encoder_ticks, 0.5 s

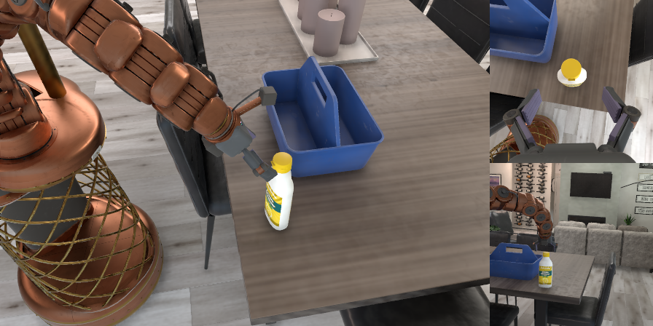R joints 19 11 -18 16 -115 -22 -71, 697 191 238, 32 49 -81, 83 -55 -1, 96. Torso joints 505. Camera 954 -223 753, -39 55 -74, 81 58 0
2263,2168,1842,2232,739,1802,1240,96,505

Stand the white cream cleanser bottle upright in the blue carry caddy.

2251,2185,1828,2231,757,1822,1232,96,505
